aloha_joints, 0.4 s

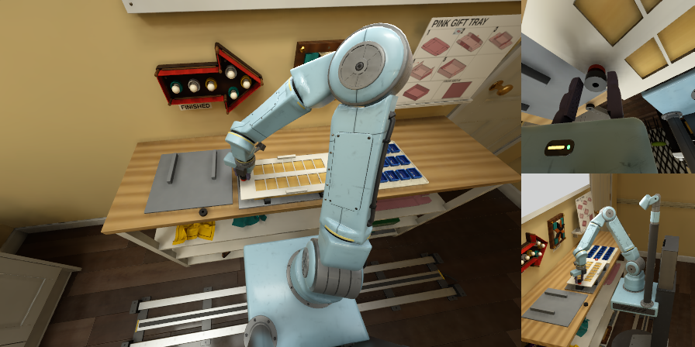R joints 16 29 55 127 -50 49 -97, 401 174 78, 1 -1 -100, -52 -85 0, 38. Torso joints 495. Base. Camera 13 174 614, 59 -8 -80, -13 -99 0
[0.283, 0.505, 0.961, 2.212, -0.872, 0.853, -1.686, 0.53, 0.495, 0.000, 0.000, 0.000]

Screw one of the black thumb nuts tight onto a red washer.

[0.446, 0.715, 1.243, 2.177, -1.190, 1.083, -2.406, 0.53, 0.496, 0.000, 0.000, 0.000]
